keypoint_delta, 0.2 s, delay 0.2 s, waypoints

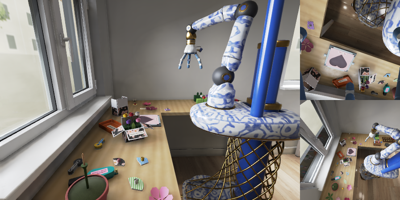R 284 48 1097, 0 100 0, -14 0 -99, 142, tips 0 -82 147, 71 41 147, -71 41 147. Base. Camera 445, 0 26 97, 100 2 0

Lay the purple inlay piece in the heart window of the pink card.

R500500500 B531472501
